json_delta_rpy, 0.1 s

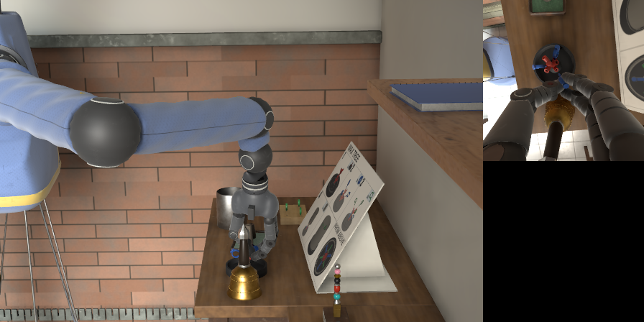R 683 -307 77, 1 27 -96, 95 -30 -7, 0, tips 0 -9 176, 15 5 178, -15 5 178. Base. Camera 496 -1908 721, 10 96 -25, 99 -10 -1

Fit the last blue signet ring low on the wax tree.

{"arm": {"position": {"x": -1.3, "y": 2.9, "z": -4.5}, "rotation": {"roll": 0.4, "pitch": -0.1, "yaw": 0.5}}}
